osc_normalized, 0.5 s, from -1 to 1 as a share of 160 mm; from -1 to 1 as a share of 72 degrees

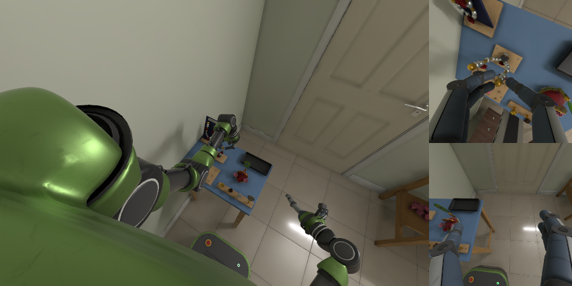R 465 -189 275, 76 11 -64, 14 -99 0, 126, tips 0 -75 146, 12 74 147, -12 74 147. L 598 292 154, -11 30 -95, 30 -90 -31, 17, tips 0 17 145, 12 -17 146, -12 -17 147. Base. Head 32 56. Camera 94 39 1024, 47 30 -83, 54 -84 0

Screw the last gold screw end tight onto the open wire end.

[0.000, 0.000, 0.000, 0.000, 0.000, 0.000, -1.00, 0.000, 0.000, 0.000, 0.000, 0.000, 0.000, 0.000, 0.000, 0.000, 0.017, 0.028, 0.001, 0.005, 0.003, 0.682, 0.72, 0.000, 0.000, 0.000, 0.000, 0.000, 0.000, 0.000, 0.000, 0.000, 0.000, 0.000, 0.000, 0.000, 0.000]
